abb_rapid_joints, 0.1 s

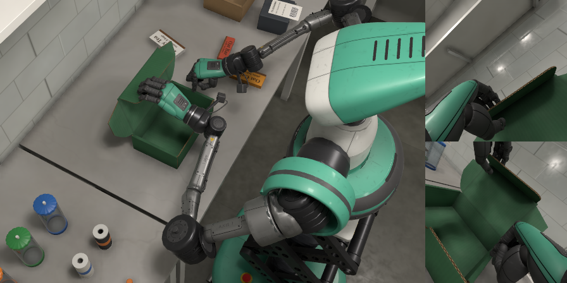R joints 65 68 -86 125 16 -37 65, 484 -138 89, 31 15 -94, 85 39 34, 0, tips 21 44 81, 17 47 124, 6 44 75, -10 40 66, -22 39 60. L joints 57 34 -82 115 -46 -79 92, 548 27 225, 90 0 -43, -43 0 -90, 25, tips 15 -27 124, 22 -68 125, 3 -66 124, -13 -67 121, -28 -63 109. Torso joints 284. Base. Camera 70 706 1321, 19 -48 -85, -89 -46 6
T_ROB_R: MoveAbsJ [65.4,67.7,-86.1,124.7,15.9,-37.2,65.2], vmax, fine, tool0;
T_ROB_R: g_MoveTo 0.0;
T_ROB_R: Set_thumb [21.0,44.1,80.6];
T_ROB_R: Set_index [17.3,47.3,124.3];
T_ROB_R: Set_middle [6.3,43.8,74.6];
T_ROB_R: Set_ring [-10.0,39.9,66.4];
T_ROB_R: Set_little [-22.1,38.7,59.8];
T_ROB_L: MoveAbsJ [56.5,33.7,-81.7,115.0,-45.9,-78.7,91.7], vmax, fine, tool0;
T_ROB_L: g_MoveTo 25.4;
T_ROB_L: Set_thumb [15.0,-27.0,124.0];
T_ROB_L: Set_index [21.8,-68.4,125.3];
T_ROB_L: Set_middle [2.9,-66.4,124.4];
T_ROB_L: Set_ring [-12.6,-66.9,121.1];
T_ROB_L: Set_little [-27.7,-62.6,108.9];
Set_torso [284.2];
Set_base [0.0,0.0,0.0];

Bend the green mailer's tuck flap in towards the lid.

T_ROB_R: MoveAbsJ [65.1,67.2,-86.5,124.0,15.8,-37.2,65.2], vmax, fine, tool0;
T_ROB_R: Set_thumb [21.4,44.5,81.4];
T_ROB_R: Set_index [17.2,46.9,124.5];
T_ROB_R: Set_middle [6.5,43.8,74.8];
T_ROB_R: Set_ring [-10.0,39.8,67.1];
T_ROB_R: Set_little [-21.9,38.5,60.3];
T_ROB_L: MoveAbsJ [56.5,33.6,-81.7,114.4,-45.6,-78.6,91.8], vmax, fine, tool0;
T_ROB_L: g_MoveTo 57.9;
T_ROB_L: Set_thumb [15.0,-10.0,124.0];
T_ROB_L: Set_index [20.8,-86.5,123.3];
T_ROB_L: Set_middle [4.9,-87.4,123.4];
T_ROB_L: Set_ring [-12.6,-82.9,121.2];
T_ROB_L: Set_little [-28.7,-81.6,109.9];
Set_base [0.1,0.0,0.0];
